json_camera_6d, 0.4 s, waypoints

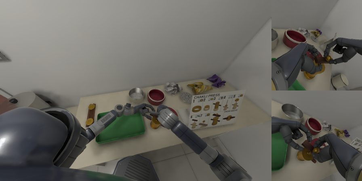R 159 174 625, -1 66 75, 31 -71 63, 19, tips 16 30 124, 24 63 125, 6 66 125, -10 43 56, -22 42 51. L 116 170 661, 83 55 -9, -49 66 -57, 39, tips 15 -20 124, 24 -74 125, 6 -74 125, -10 -40 66, -22 -39 60. Base. Head 20 49. Camera 761, 0 -66 -75
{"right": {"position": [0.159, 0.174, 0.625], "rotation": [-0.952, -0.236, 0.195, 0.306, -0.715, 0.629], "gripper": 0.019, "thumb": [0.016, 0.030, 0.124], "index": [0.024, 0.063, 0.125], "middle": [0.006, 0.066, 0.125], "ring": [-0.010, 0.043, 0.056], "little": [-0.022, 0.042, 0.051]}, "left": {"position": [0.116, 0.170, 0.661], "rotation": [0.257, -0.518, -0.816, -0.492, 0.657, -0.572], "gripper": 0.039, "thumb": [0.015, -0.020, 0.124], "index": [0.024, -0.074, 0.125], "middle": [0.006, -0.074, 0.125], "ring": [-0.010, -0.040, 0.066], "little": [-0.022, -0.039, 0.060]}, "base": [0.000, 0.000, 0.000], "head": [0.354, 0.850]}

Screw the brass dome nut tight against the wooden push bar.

{"right": {"position": [0.158, 0.174, 0.626], "rotation": [-0.631, -0.585, 0.510, 0.776, -0.476, 0.413], "gripper": 0.005, "thumb": [0.016, 0.043, 0.120], "index": [0.022, 0.058, 0.124], "middle": [0.005, 0.056, 0.121], "ring": [-0.010, 0.043, 0.055], "little": [-0.021, 0.041, 0.051]}, "left": {"position": [0.115, 0.170, 0.661], "rotation": [0.257, -0.518, -0.816, -0.492, 0.656, -0.572], "gripper": 0.040, "thumb": [0.015, -0.020, 0.124], "index": [0.024, -0.075, 0.125], "middle": [0.006, -0.075, 0.125], "ring": [-0.010, -0.040, 0.066], "little": [-0.021, -0.039, 0.060]}, "base": [0.000, 0.000, 0.000], "head": [0.354, 0.850]}
